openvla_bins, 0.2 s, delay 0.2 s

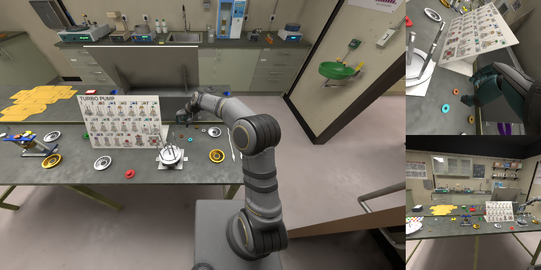R -108 -59 736, -1 65 76, -86 -39 32, 37, tips 13 15 104, 18 64 105, 3 64 105. Base. Head 0 50. Camera 688, 0 -64 -77

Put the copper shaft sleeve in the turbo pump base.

120 135 151 128 129 129 117 128 128 128 128 128 128 128 128 128 128 128 128 128 128
